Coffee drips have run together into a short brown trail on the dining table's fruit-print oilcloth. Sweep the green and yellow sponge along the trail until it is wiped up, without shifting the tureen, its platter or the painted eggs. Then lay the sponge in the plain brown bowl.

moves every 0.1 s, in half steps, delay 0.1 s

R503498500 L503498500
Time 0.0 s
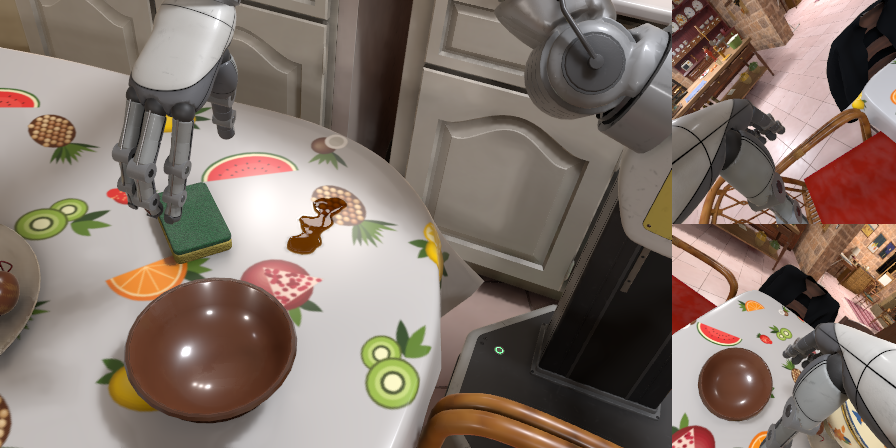C545 R477601367500600500461500408104t509490633i525612635m507613635r489613631e527536465 L567577265500600500539500592104t509510633i525388635m506387635r489387631e662548282

R501502507500492500500t501503501i500497501m500496500r500496500
R497510515500476500500t501507501i500493501m500493500r500493500
R495516522500466500500t502510500i500490500m500495500r500495500 L503498503
R495518522500462500500t501504500i500497499m500495500r500495500
R495518522500462500500t500502499i500498499m500495500r500495500
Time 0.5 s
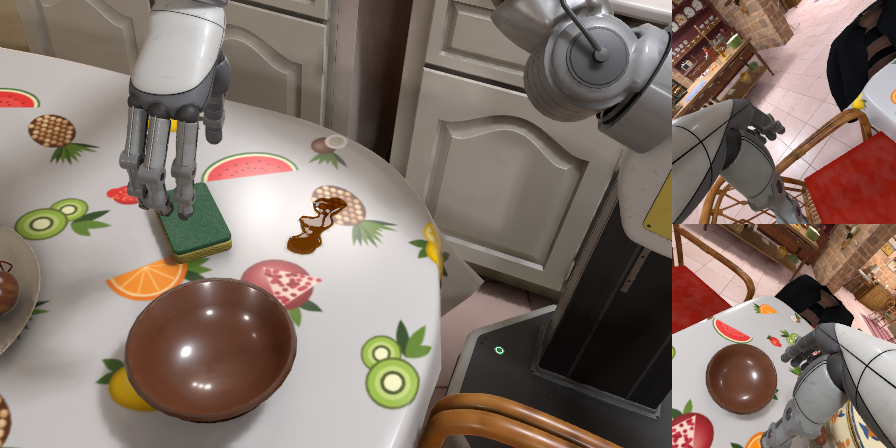C545 R475604370500600500478500402089t510499634i525603636m507607635r489607631e523542468 L567577265500600500539500592104t509510633i525388635m506387635r489387631e662548282

R495518522500462500500t500504500i500498500m500498500
R495518522500462500500t500514501i500492501m500497500
R496518524501462502500t500503500i500498500m500499500
R494518525501464502500t499496500i500502500
R493518523500464500500
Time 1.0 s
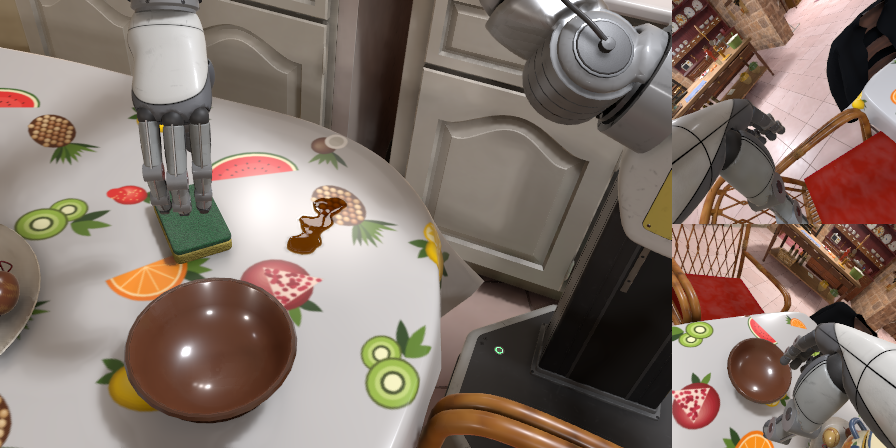C545 R473610376500600500515500401078t511506634i525599636m506602635r489602631e517551470 L567577264500600500539500592104t509510633i525388635m506387635r489387631e662548282

R495520522500462500500
R495520522503462500500
R495518522503462500500e472522484
R495518522500462500500
R493518523500462500500
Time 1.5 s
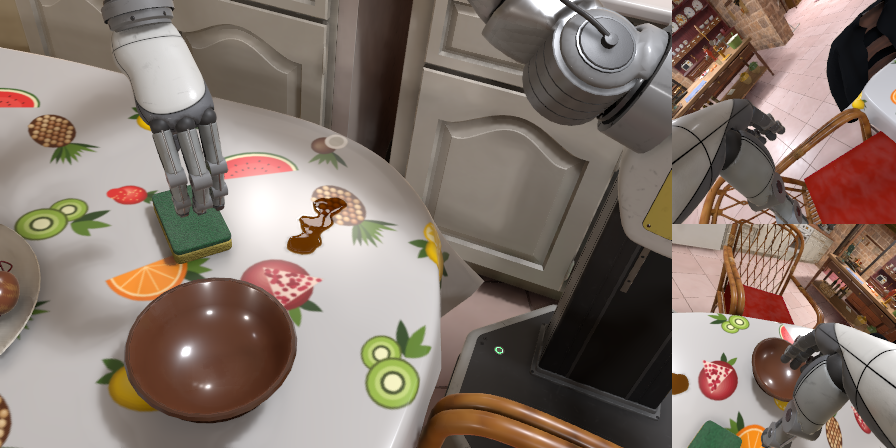C545 R471615382500600500548500413086t510500634i525602636m506602635r489602631e511556467 L567577264500600500539500592104t509510633i525388635m506387635r489387631e662548282

R495520522500462500500
R495520522501464502500
R495520522503464500500
R495518522503462500500
R495518519500462500500
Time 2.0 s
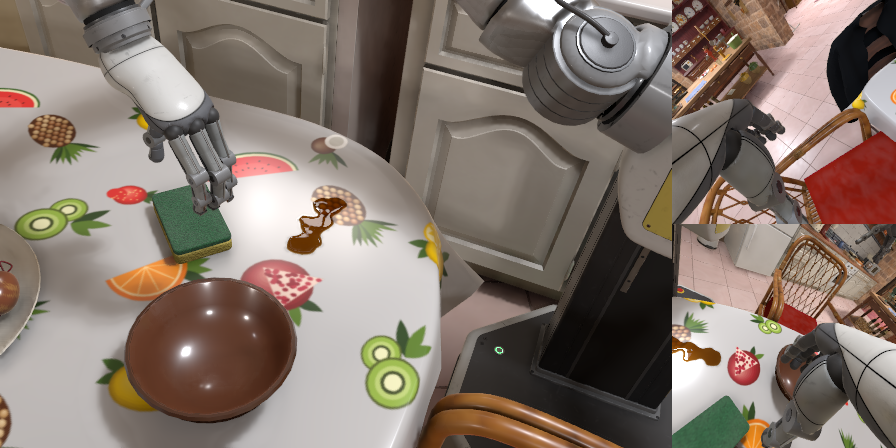C545 R469621388500600500576500435086t510500634i525602636m506602635r489602631e506559463 L568577264500600500539500592104t509510633i525388635m506387635r489387631e663548282

R495520522500462500500
R495520522501462502500
R496520521501462502500
R496520521503464500500
R495520522503464500500
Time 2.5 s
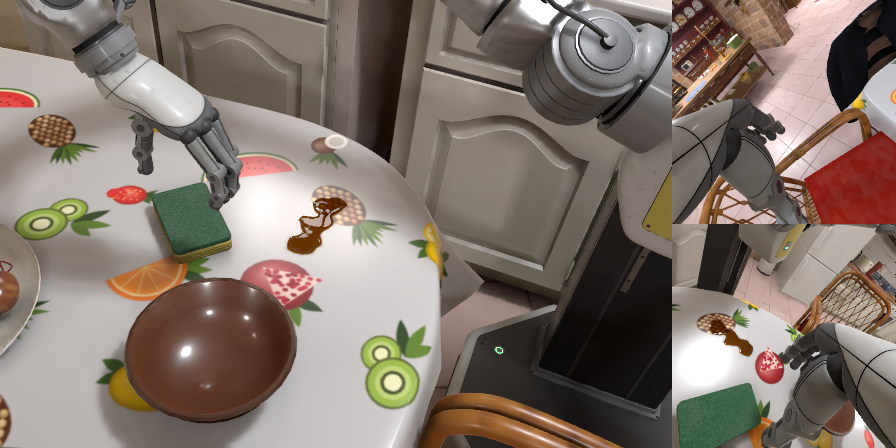C545 R467627394500600499594500466086t510500634i525602636m506602635r489602631e501562457 L567577264500600500539500592104t509510633i525388635m506387635r489387631e663548282

R493520521500462500500
R495520519500462500500
R496520521501462502500
R496520521501462502500
R495520519501462502500
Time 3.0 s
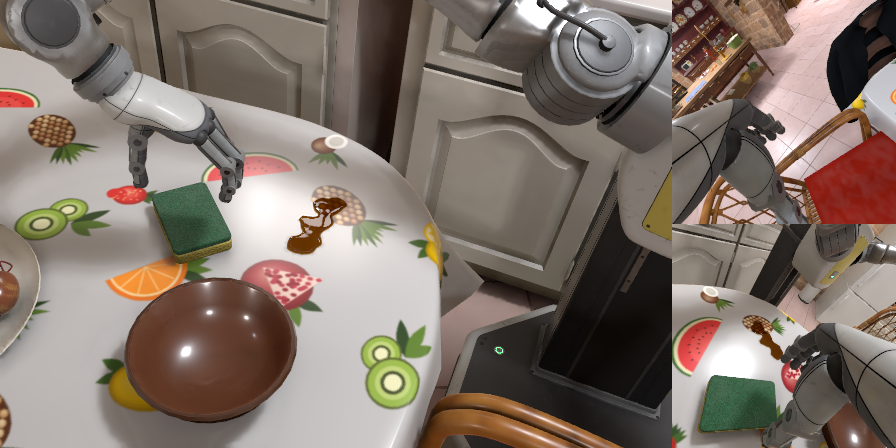C545 R465633399500600499600500501086t510500634i525602636m506602635r489602631e498564453 L567577264500600500539500592104t509510633i525388635m506387635r489387631e663548282

R497522518501462502500
R497522518500462500500
R495522517500464500500
R497520515503466500500
R500514510503476500500
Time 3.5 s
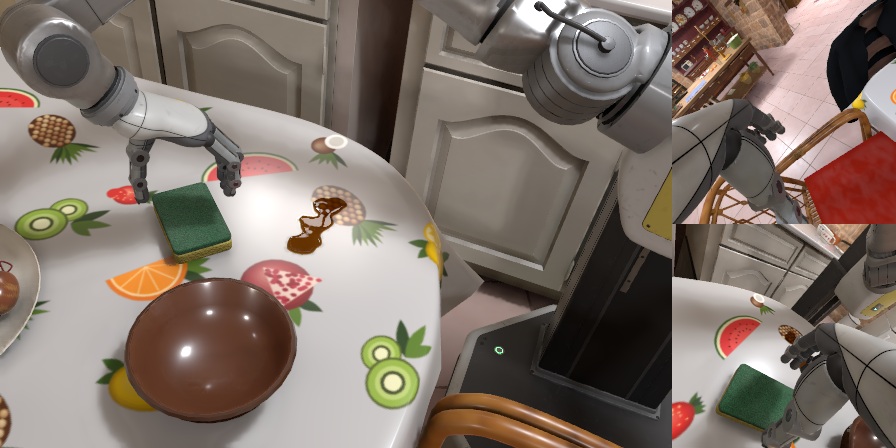C545 R463640404500600499593500536086t510500634i525602636m506602635r489602631e495566450 L567577264500600500539500592104t509510633i525388635m506387635r489387631e663548282

hold
hold
R501498502498500501500
R501498502
R504500502500500500500
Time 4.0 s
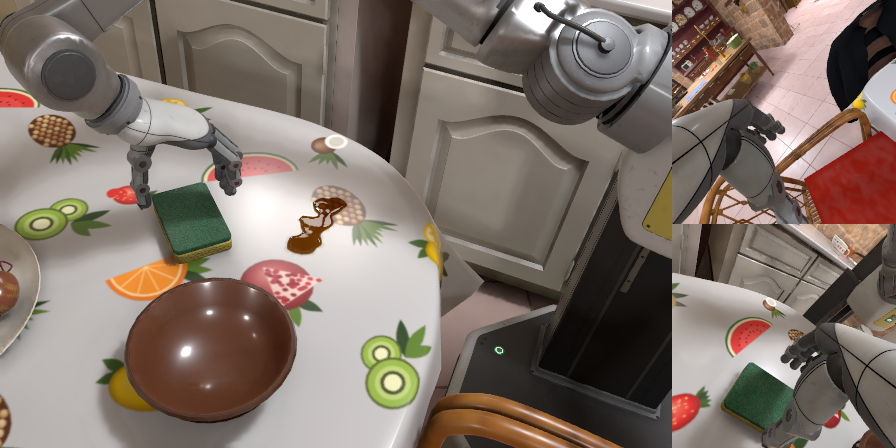C545 R463642405500600500590500543086t510500634i525602636m506602635r489602631e495567449 L568577264500600500539500592104t509510633i525388635m506387635r489387631e663548282

R504512502
R503528503500498500500
R503542503
R503546500
R503538500
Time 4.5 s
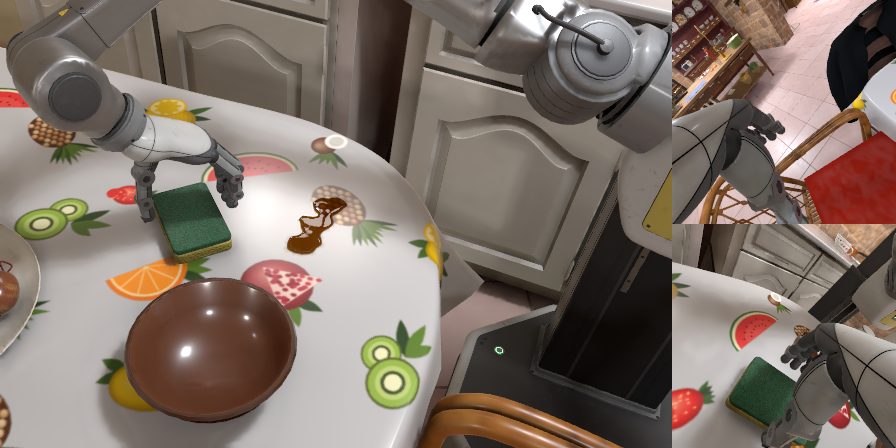C545 R463649405500600500590500544086t510500634i525602636m506602635r489602631e494568448 L567577264500600500539500592104t509510633i525388635m506387635r489387631e663548282

R503526503i500499500m500498500r500498500
R503512500t501504500i500495500m500494500r500494500
R503504500t501507500i500492500m500491500r500491500
Rt502510500i500490500m500490500r500490500
Rt502510500i500490500m500490500r500490500
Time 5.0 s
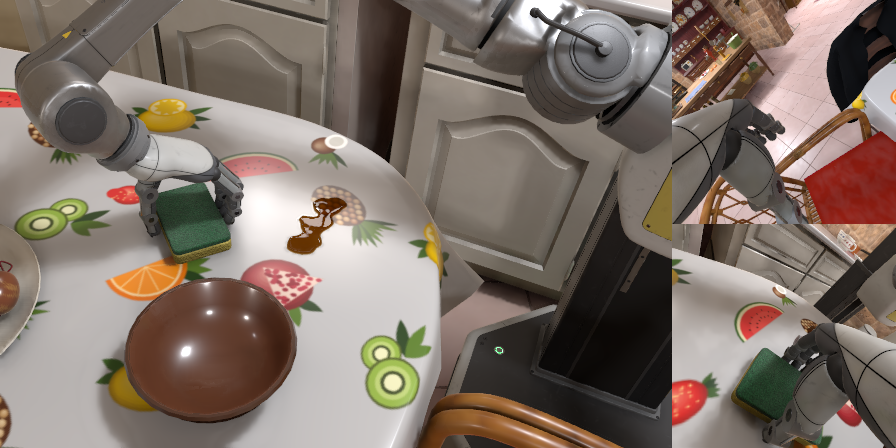C545 R463655405500600500590500544074t511505634i525595636m506595635r489595631e493569446 L568577264500600500539500592104t509510633i525388635m506387635r489387631e663548282

Rt502510500i500491500m500495500r500495500
Rt502509500i500496500m500495500r500495500
Rt500498500i500495500m500496500
Rt500503500i500497500m500498500r500494500
Rt500505500m500498500
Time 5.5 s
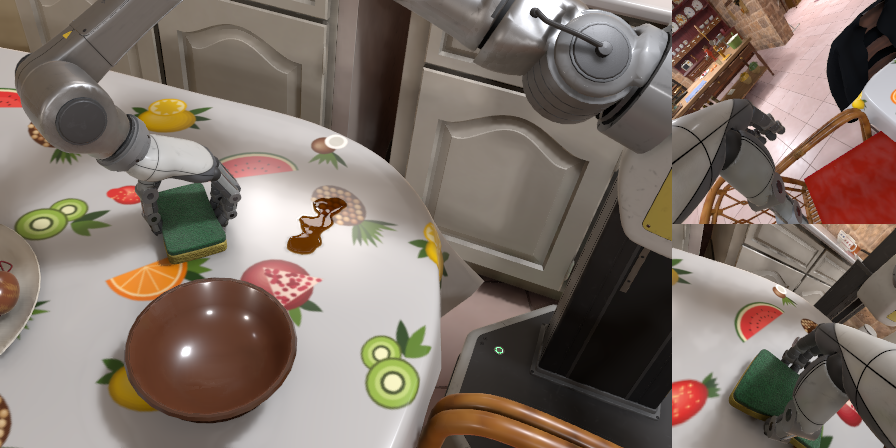C545 R463655405500600500590500544063t512508634i525587636m506587636r489587631e493569447 L568577264500600500539500592104t509510633i525388635m506387635r489387631e663548282

hold
R504496502
Rt500506500i500498500r500497500
Rt500506500
Rt500506500
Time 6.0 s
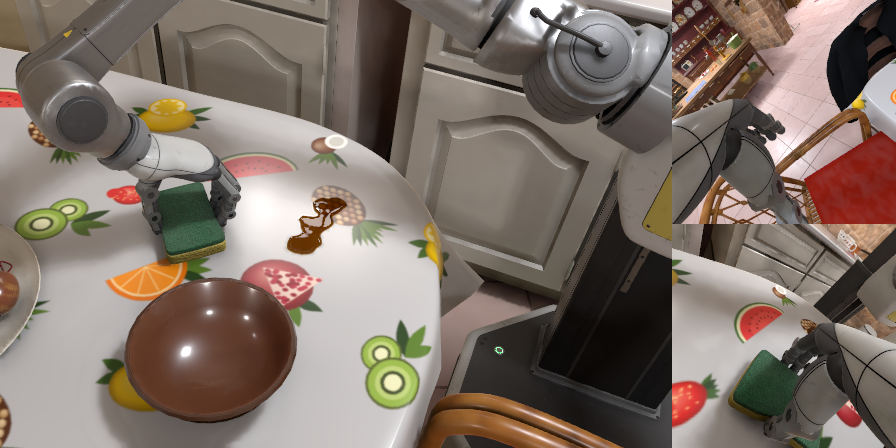C545 R463654405500600500590500544061t512509634i525587636m506587636r489585632e493569447 L567577264500600500539500592104t509510633i525388635m506387635r489387631e663548282

Rt500506500i500497500
Rt500506500
R504486502500502500500t500506500
R507470502500506500500m500498499r500497500
R525460508500512500500
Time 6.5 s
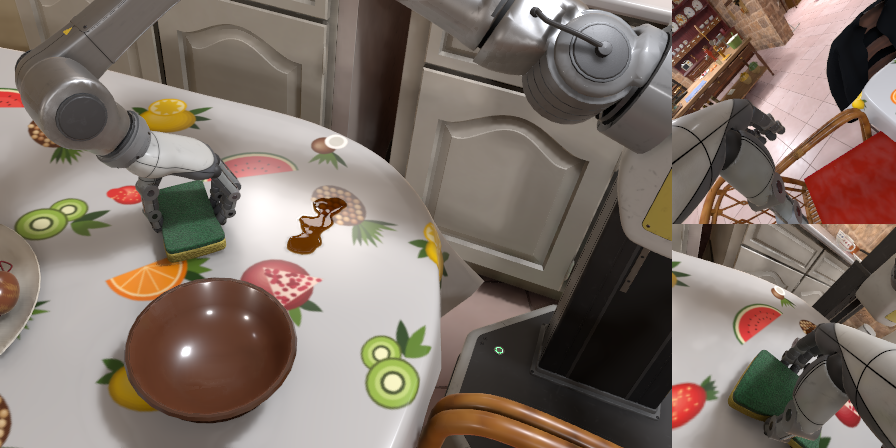C545 R463653405500600500590500543060t512510634i525586636m506587636r489584632e493569447 L567577264500600500539500592104t509510633i525388635m506387635r489387631e663548282

R548456518500520500500t500506500
R567464529500526500500i500498499m500499500e540472553
R577478533500532500500
R582490535500536500500
R583496536499538498500
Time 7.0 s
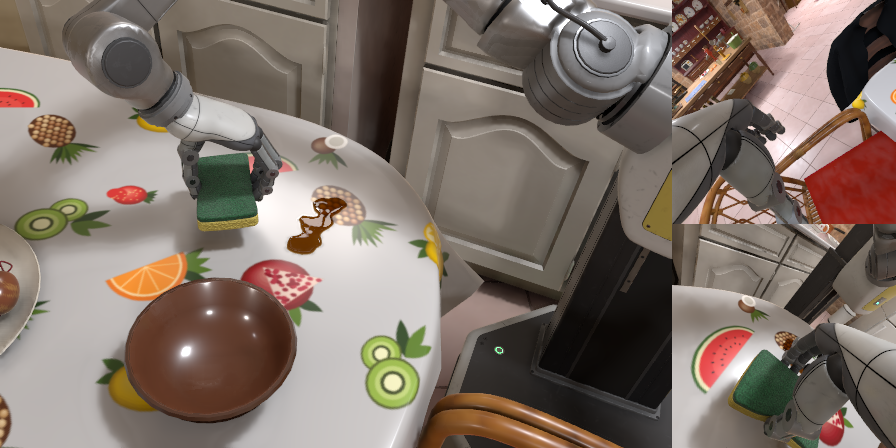C545 R478645411499600500598501521060t512510634i525586635m506586635r489584632e502562459 L568577265500600500539500592104t509510633i525388635m506387635r489387631e663548282

R584498535499538498500
R584498535499538498500e564472551
R584498535499538498500e567474549
R584500535499538498500e572474548
R584506535499538498500e572478542
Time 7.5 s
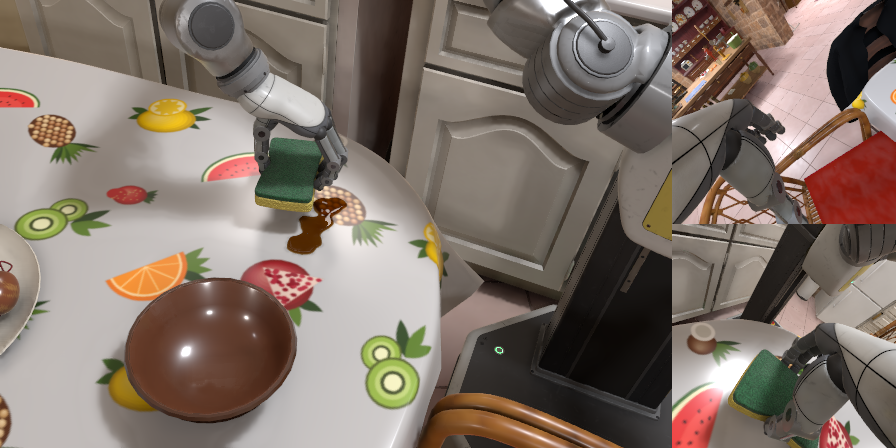C545 R500645421499600500599501486060t512510634i525586635m506586635r489584632e520553473 L568577265500600500539500592104t509510633i525388635m506387635r489387631e662548282

R580514533499536498500
R561520525499530498500e548478515
R537526517499522498500e520478497
R517520509500514497500
hold
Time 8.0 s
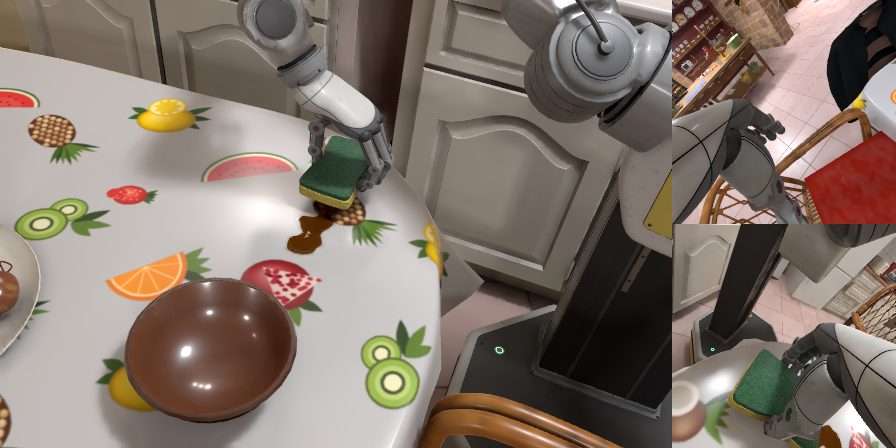C545 R515650427500600500592500460060t512510634i525586635m506586635r489584632e535546480 L568577264500600500539500592104t509510633i525388635m506387635r489387631e662548282

R503500500
hold
hold
R502508496
R498522488
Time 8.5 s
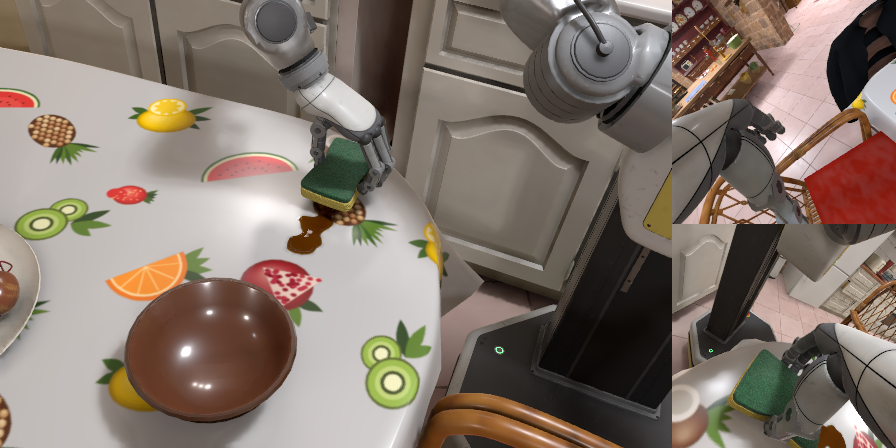C545 R516651427500600500591500459060t512510634i525586635m506586635r489584632e535546480 L568577265500600500539500592104t509510633i525388635m506387635r489387631e662548282

R493524475
R486514463
R481504454
R478500451
R477500449
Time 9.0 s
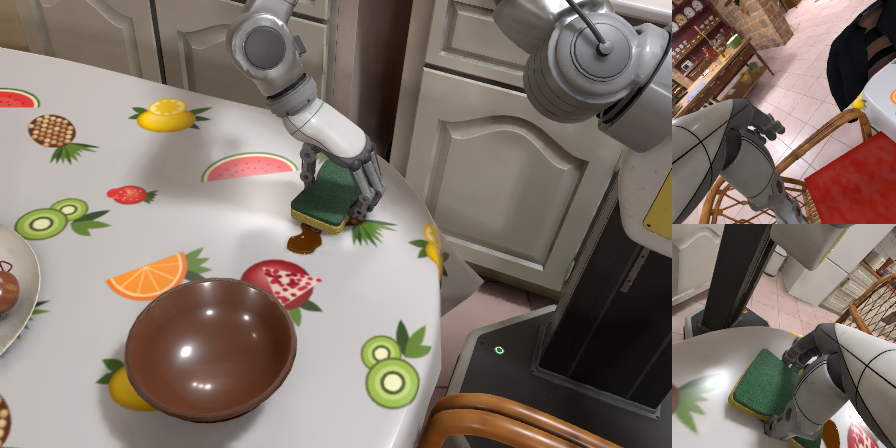C545 R512655418500600500591500459060t512510634i525586635m506586635r489584632e526549476 L567577265500600500539500592104t509510633i525388635m506387635r489387631e662548282

R476500448498500501500e458524480
R476500448
R477498449
R477498449
R477500449
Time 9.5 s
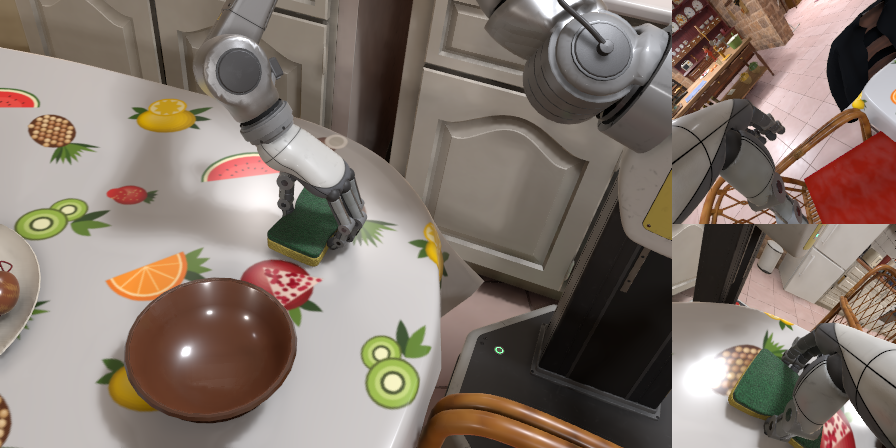C545 R505655404500600500591500459060t512510634i525586635m506586635r489584632e515554470 L567577265500600500539500592104t509510633i525388635m506387635r489387631e662548282

R478500451
R480498452
R482486461
R487468472
R493444482
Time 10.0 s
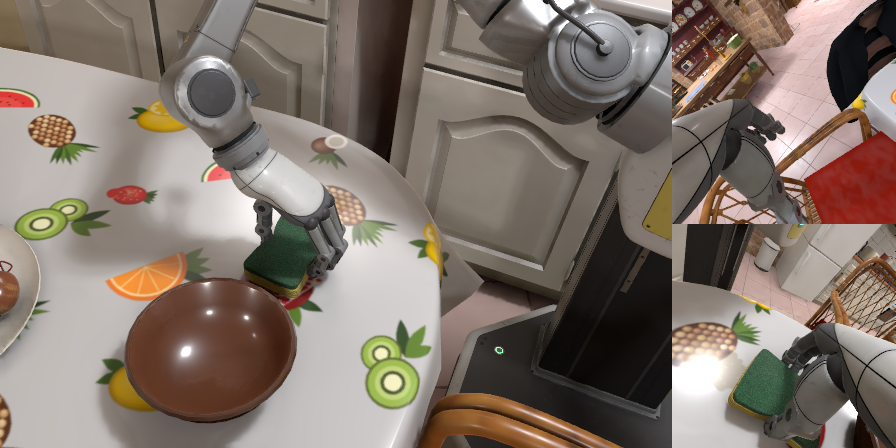C545 R499653391500600500591500459060t512510634i525586635m506586635r489584632e506558462 L567577264500600500539500592104t509510633i525388635m506387635r489387631e662548282

R496422488e512496511
R497424490e510498512
R499444493
R500468497
R502486499
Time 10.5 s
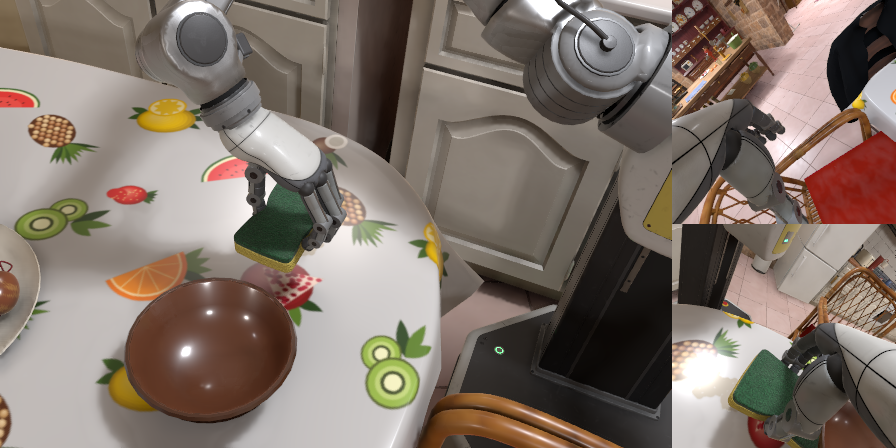C545 R497637388500600500591500459060t512510634i525586635m506586635r489584632e509557465 L568577265500600500539500592104t509510633i525388635m506387635r489387631e662548282

hold
hold
R498482494
R493466482
R482466453
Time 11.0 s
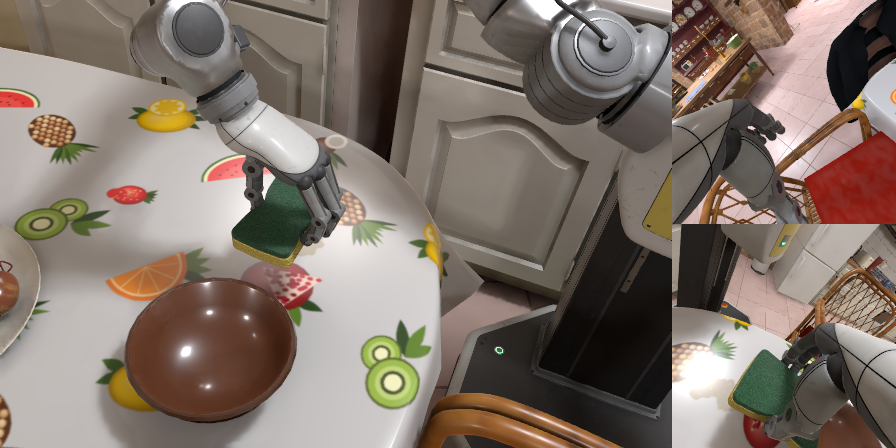C545 R497634387500600500591500459060t512510634i525586635m506586635r489584632e509557465 L567577265500600500539500592104t509510633i525388635m506387635r489387631e662548282

R470476424
R459488404
R457496399
R458500400
R463504406
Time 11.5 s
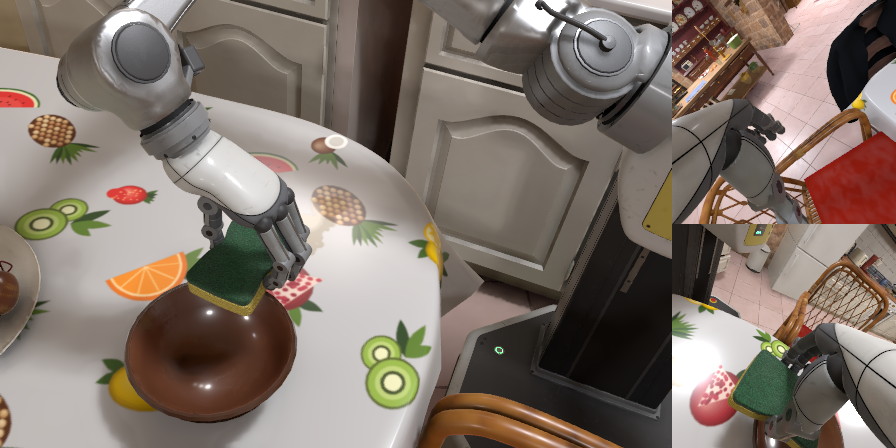C545 R487630364501600501591500459060t512510634i525586635m506586635r489584632e496565450 L567577264500600500539500592104t509510633i525388635m506387635r489387631e662548282

R471524426
R480546449
R491562476
R499562493
R501550502
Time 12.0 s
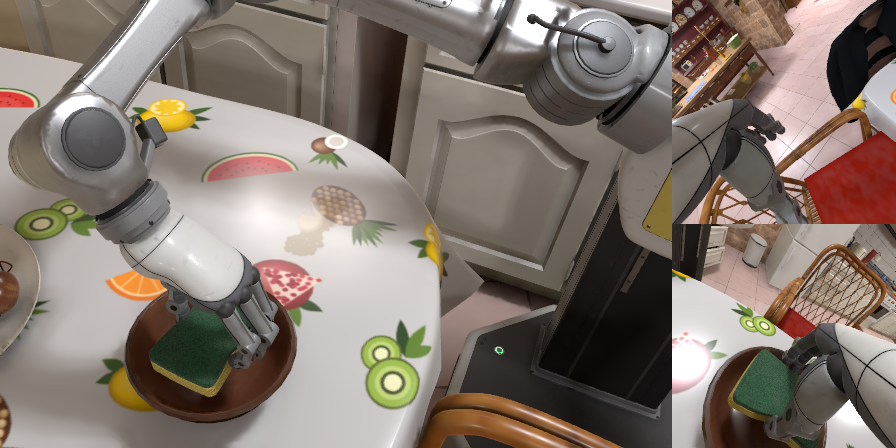C545 R481641349501600501591500459060t512510634i525586635m506586635r489584632e487575434 L567577264500600500539500592104t509510633i525388635m506387635r489387631e663548282

R503530503
R503514503
R503502500
hold
hold
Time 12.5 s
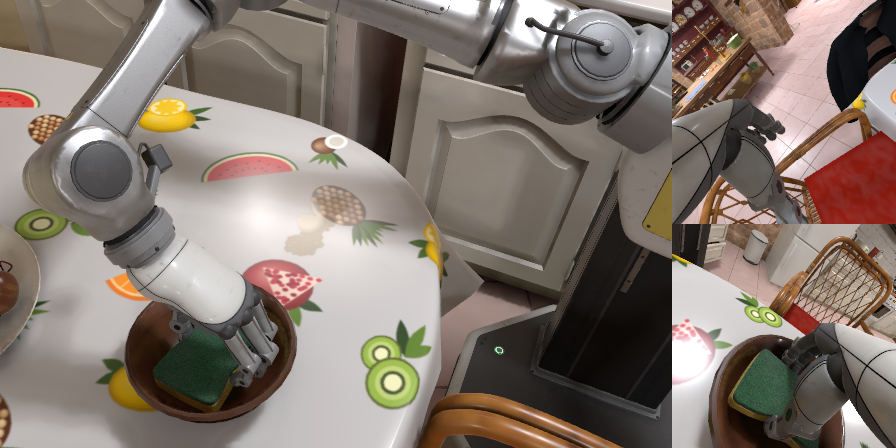C545 R481647349500600500591500459060t512510634i525586635m506586635r489584632e486577433 L568577264500600500539500592104t509510633i525388635m506387635r489387631e663548282

R501498502t500506500
R500498503t500503499i500501500m500502500r500502500
R498498504t499498500i500507501m500508501r500510500
Rt499494500i500511500m500511500r500514499
R500496503t499494500i500510500m500510500r500512499
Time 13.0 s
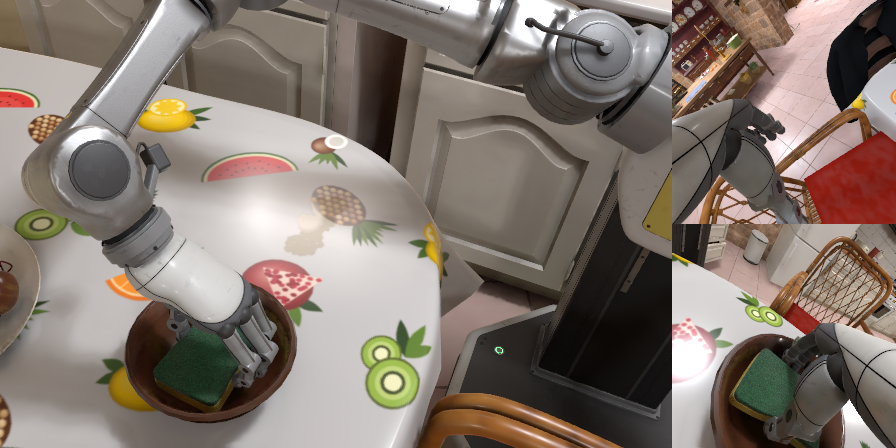C545 R480647350500600500591500459068t512508634i525592636m506592636r489591632e486577433 L567577264500600500539500592104t509510633i525388635m506387635r489387631e663548282

R500496503m500505500
R500498503t500499500i500502500m500502500r500502500
R500496503
R500484503i500499500
R501468502
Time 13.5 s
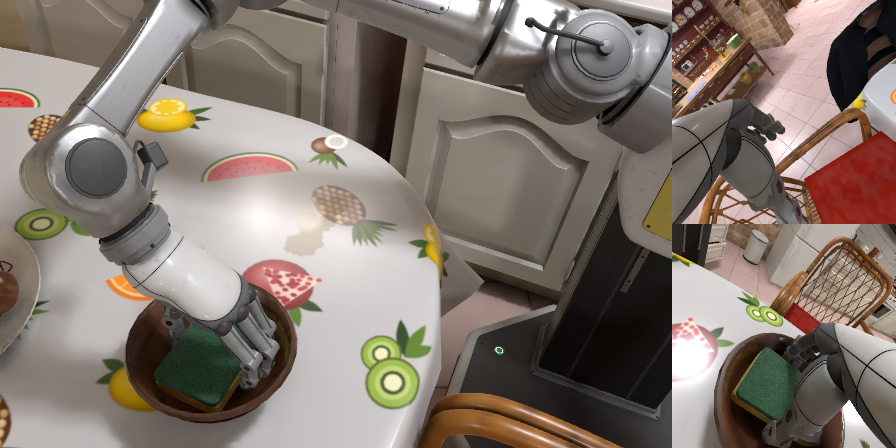C545 R480647350500600500591500459079t511503634i525599635m506599636r489599631e486577433 L567577264500600500539500592104t509510633i525388635m506387635r489387631e663548282

R503448500
R503432500t500498500i500502500m500502500r500502500
R507418505t499495500i500505500m500505500r500505500
R513408507i500505500
R524412514
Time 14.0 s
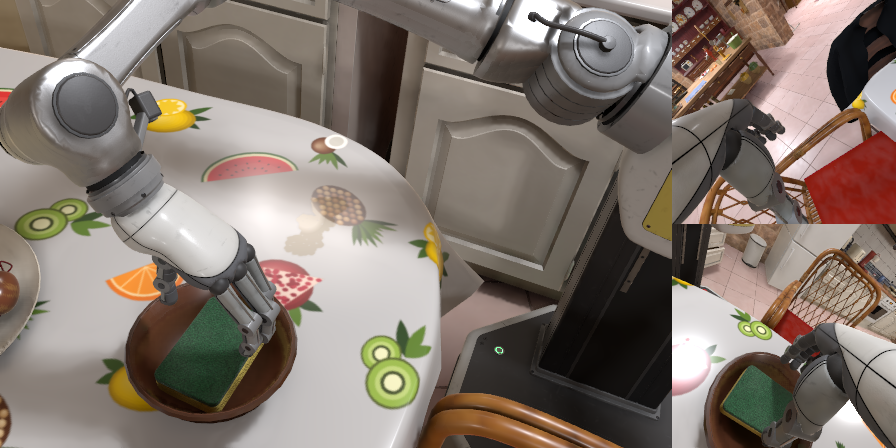C545 R480630351500600500591500459086t510500634i525602636m506602636r489603631e487574435 L567577264500600500539500592104t509510633i525388635m506387635r489387631e663548282

R529424517
R525444516
R520464512
R512482506
hold
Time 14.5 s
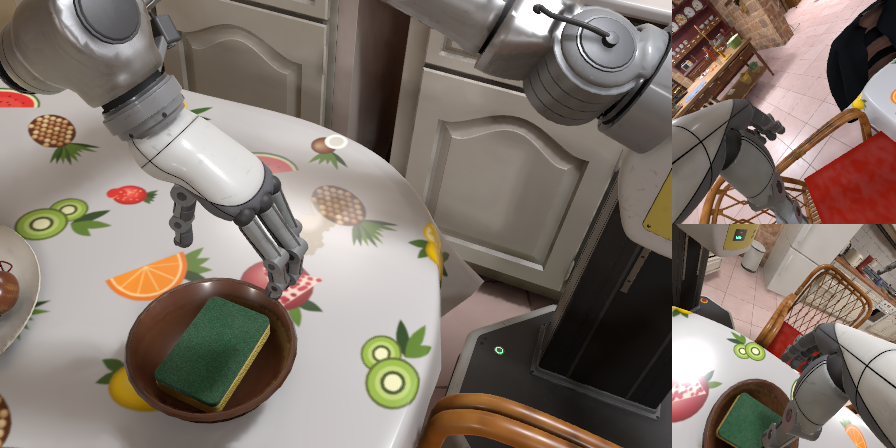C545 R486615354500600500591500459089t510498634i525604635m506604636r489604631e490569440 L568577264500600500539500592104t509510633i525388635m506387635r489387631e663548282

hold
hold
hold
hold
hold
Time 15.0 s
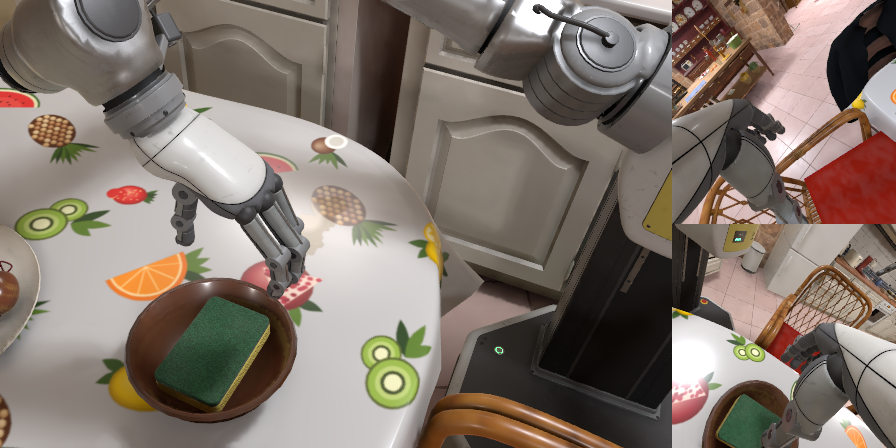C545 R486615354500600500591500459089t510498634i525604635m506604636r489604631e490569440 L567577264500600500539500592104t509510633i525388635m506387635r489387631e662548282

hold
hold
hold
hold
hold
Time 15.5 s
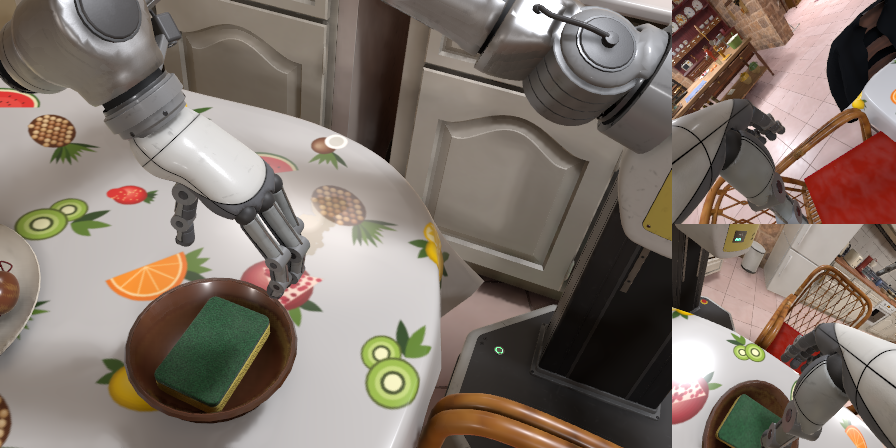C545 R486615354500600500591500459089t510498634i525604635m506604636r489604631e490569440 L567577264500600500539500592104t509510633i525388635m506387635r489387631e663548282

hold
hold
hold
hold
hold
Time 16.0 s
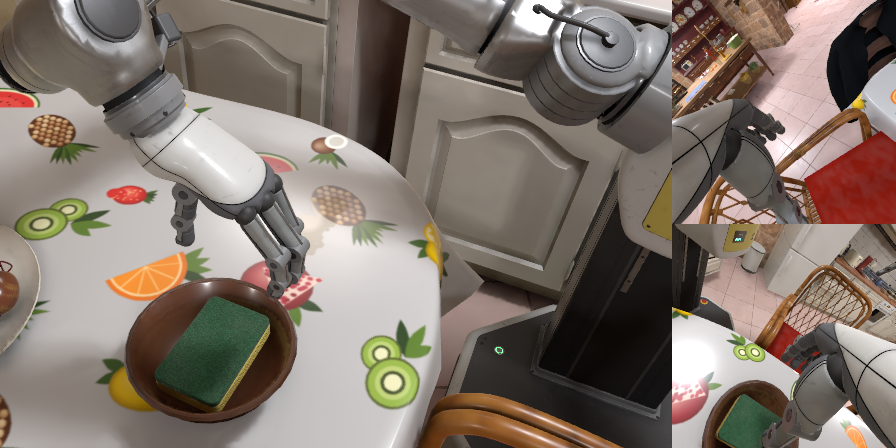C545 R486615354500600500591500459089t510498634i525604635m506604636r489604631e490569440 L567577264500600500539500592104t509510633i525388635m506387635r489387631e663548282

done
